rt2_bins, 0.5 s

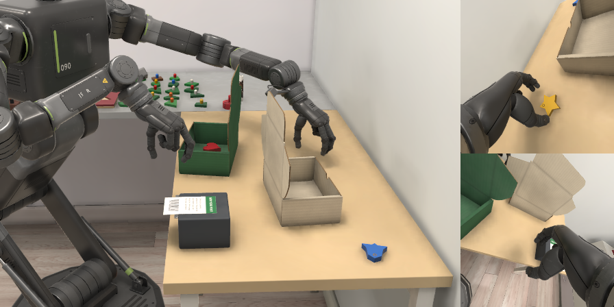R 435 -86 938, 0 0 -100, 94 34 0, 60, tips 15 9 124, 23 84 125, 7 84 125, -10 40 66, -22 39 59. L 643 319 852, 2 0 -100, -99 11 -2, 68, tips 15 -5 124, 24 -88 125, 6 -88 125, -10 -40 66, -21 -39 59. Base. Camera 1129 -1039 1455, -44 80 -40, 87 49 1

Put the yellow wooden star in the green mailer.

0 128 128 128 128 128 128 94 128 128 128 128 128 128 128 128 128 128 128 128 128 128 128 127 126 126 128 126 119 74 128 128 128 128 128 128 128 128 128 128 128 128 128 128 128 128 128 128
